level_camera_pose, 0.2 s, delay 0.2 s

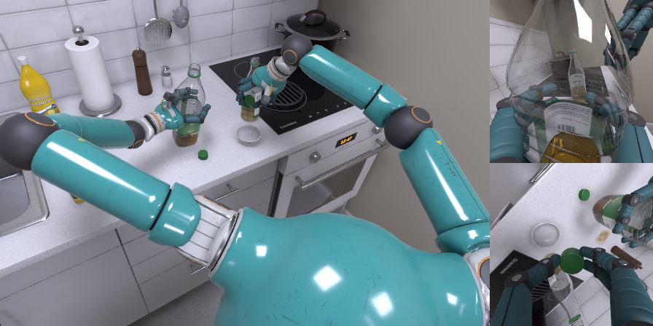R 51 552 784, -40 86 32, -91 -42 1, 28, tips 0 -23 146, 12 20 147, -12 23 147. L -93 572 795, 68 4 73, 71 21 -67, 39, tips 0 28 144, 12 -29 145, -12 -27 145. Camera 736, 5 72 69, 100 -7 0
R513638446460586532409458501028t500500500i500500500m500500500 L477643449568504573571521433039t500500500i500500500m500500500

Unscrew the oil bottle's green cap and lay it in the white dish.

R514648451461586532447450569013t500513496i500492498m500487496 L474643449566503575575510434024t500488497i500502500m500506499
